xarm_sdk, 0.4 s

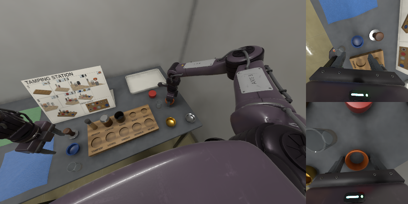R 519 -313 15, 0 0 -100, 80 -61 0, 82. L 394 346 163, 0 0 -100, 94 -35 0, 70. Base. Camera 124 -25 655, 54 -21 -81, -36 -93 0
right.set_servo_cartesian([518.8, -313.3, 14.6, -179.8, 0.2, 52.7])
right.set_gripper_position(630)
left.set_servo_cartesian([393.9, 345.8, 162.7, -180.0, 0.0, 69.7])
left.set_gripper_position(539)
base.move(0.0, 0.0, 0.0)

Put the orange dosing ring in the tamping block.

right.set_servo_cartesian([518.8, -312.6, 14.8, -179.8, 0.1, 52.7])
right.set_gripper_position(607)
left.set_servo_cartesian([393.8, 345.7, 162.7, -180.0, 0.0, 69.7])
